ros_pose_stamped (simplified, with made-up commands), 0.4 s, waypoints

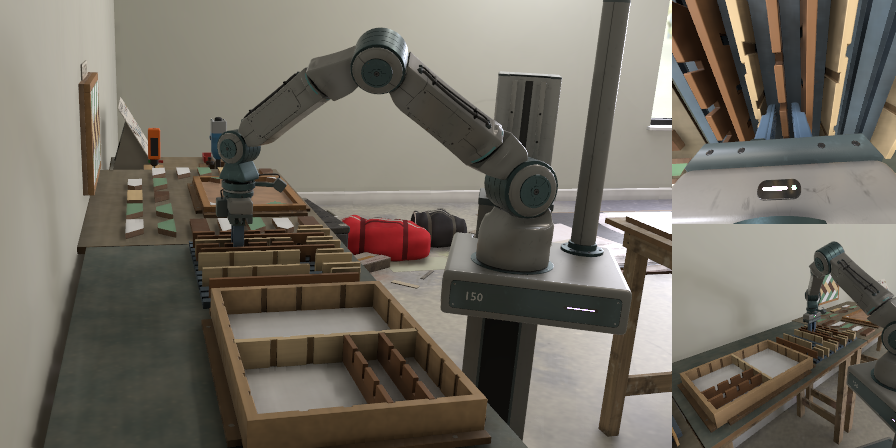R 123 -570 29, -1 -1 -100, 89 46 -1, 21. Base. Camera 1538 -55 502, -94 -20 -26, -22 97 5
pose: {position: {x: 0.1231, y: -0.5702, z: 0.0290}, orientation: {x: -0.519, y: -0.855, z: 0.005, w: 0.000}}
gripper: {position: 0.0214}
base: {forward: 0.0000, left: 0.0000, turn_left: 0.000}

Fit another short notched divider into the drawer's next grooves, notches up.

pose: {position: {x: 0.1231, y: -0.5703, z: 0.0289}, orientation: {x: -0.519, y: -0.855, z: 0.005, w: 0.000}}
gripper: {position: 0.0004}
